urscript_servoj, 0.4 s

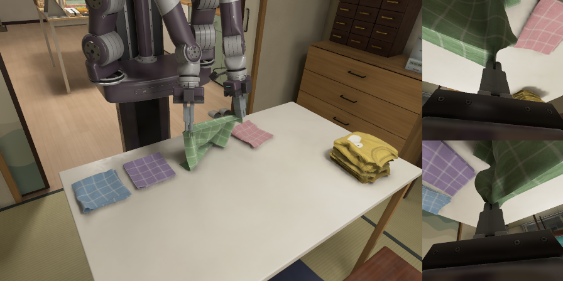R joints -38 13 26 116 118 -26 -56, 385 -43 954, 38 -20 -90, 47 88 0, 2. L joints -9 14 16 128 -32 11 57, 392 157 953, 23 6 -97, -29 96 -1, 2. Torso joints 712. Base. Camera 1063 -414 1420, -69 47 -56, 54 84 4
servoj([-0.6712, 0.2323, 0.4595, 2.0325, 2.0586, -0.4603, -0.9844]) # right
rq_move(249) # right
servoj([-0.1656, 0.2520, 0.2763, 2.2305, -0.5581, 0.1908, 0.9992]) # left
rq_move(248) # left
set_torso([0.712])
set_base([0.000, 0.000, 0.0000])

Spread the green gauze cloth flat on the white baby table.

servoj([-0.6061, 0.3887, 0.5487, 1.8295, 1.8673, -0.4482, -0.8546]) # right
rq_move(255) # right
servoj([-0.1282, 0.4388, 0.3307, 2.0241, -0.6475, 0.1373, 0.9990]) # left
rq_move(255) # left
set_base([0.000, 0.000, -0.0001])
